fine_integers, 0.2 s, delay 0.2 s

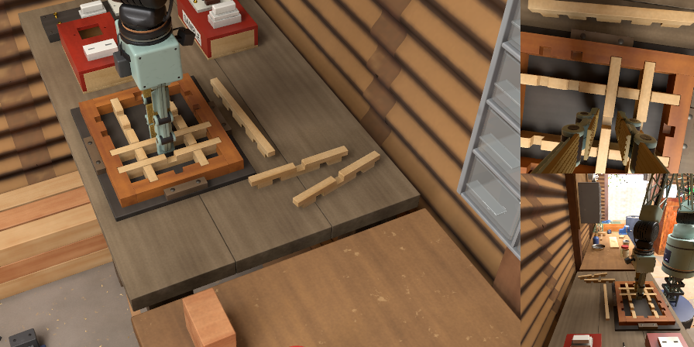R 524 545 40, 0 0 -100, 0 -100 0, 30. Camera 282 -473 955, 29 65 -70, 91 -41 -1
52373,54548,4050,-31407,-44,0,3048

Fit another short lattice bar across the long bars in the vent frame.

52932,54148,7550,-31405,-115,-3,3049
